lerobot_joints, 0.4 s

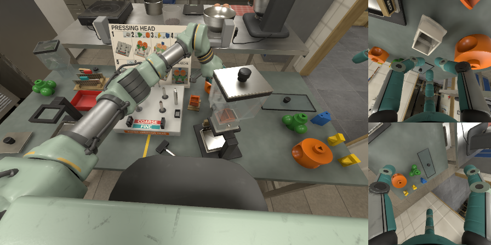R joints 125 65 -69 118 -150 157 -146, 403 -372 453, 54 -13 -83, 51 -74 44, 142, tips 0 -82 147, 71 41 147, -71 41 147. L joints 75 -2 -61 53 -128 96 76, 602 -133 131, -1 -53 -85, 55 71 -44, 24, tips 0 20 147, 17 -10 147, -18 -10 147. Torso joints 317. Base. Head 3 55. Camera 98 1 560, 56 4 -82, 6 -100 0
{"right_j1.pos": 125.1, "right_j2.pos": 64.9, "right_j3.pos": -68.5, "right_j4.pos": 117.9, "right_j5.pos": -149.9, "right_j6.pos": 156.5, "right_j7.pos": -145.8, "right_grip.pos": 100, "right_thumb_x.pos": 0.0, "right_thumb_y.pos": -81.8, "right_thumb_z.pos": 146.7, "right_index_x.pos": 70.7, "right_index_y.pos": 40.8, "right_index_z.pos": 146.7, "right_middle_x.pos": -70.7, "right_middle_y.pos": 40.8, "right_middle_z.pos": 146.7, "left_j1.pos": 75.4, "left_j2.pos": -1.9, "left_j3.pos": -60.5, "left_j4.pos": 53.4, "left_j5.pos": -127.9, "left_j6.pos": 95.7, "left_j7.pos": 75.9, "left_grip.pos": 17, "left_thumb_x.pos": 0.0, "left_thumb_y.pos": 20.5, "left_thumb_z.pos": 146.8, "left_index_x.pos": 17.4, "left_index_y.pos": -9.9, "left_index_z.pos": 146.7, "left_middle_x.pos": -17.6, "left_middle_y.pos": -10.0, "left_middle_z.pos": 146.7, "t1.pos": 316.9, "forward.pos": 0.0, "left.pos": 0.0, "turn_left.pos": 0.0, "pan.pos": 3.4, "tilt.pos": 55.3}

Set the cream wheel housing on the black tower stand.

{"right_j1.pos": 125.1, "right_j2.pos": 64.9, "right_j3.pos": -68.5, "right_j4.pos": 118.0, "right_j5.pos": -149.9, "right_j6.pos": 156.6, "right_j7.pos": -145.7, "right_grip.pos": 100, "right_thumb_x.pos": 0.0, "right_thumb_y.pos": -81.8, "right_thumb_z.pos": 146.7, "right_index_x.pos": 70.7, "right_index_y.pos": 40.8, "right_index_z.pos": 146.8, "right_middle_x.pos": -70.7, "right_middle_y.pos": 40.8, "right_middle_z.pos": 146.8, "left_j1.pos": 74.5, "left_j2.pos": -4.3, "left_j3.pos": -60.1, "left_j4.pos": 46.9, "left_j5.pos": -126.2, "left_j6.pos": 93.9, "left_j7.pos": 71.8, "left_grip.pos": 17, "left_thumb_x.pos": 0.0, "left_thumb_y.pos": 20.8, "left_thumb_z.pos": 146.8, "left_index_x.pos": 17.5, "left_index_y.pos": -9.9, "left_index_z.pos": 146.6, "left_middle_x.pos": -17.7, "left_middle_y.pos": -10.0, "left_middle_z.pos": 146.7, "t1.pos": 316.9, "forward.pos": 0.0, "left.pos": 0.0, "turn_left.pos": 0.0, "pan.pos": 3.4, "tilt.pos": 55.3}
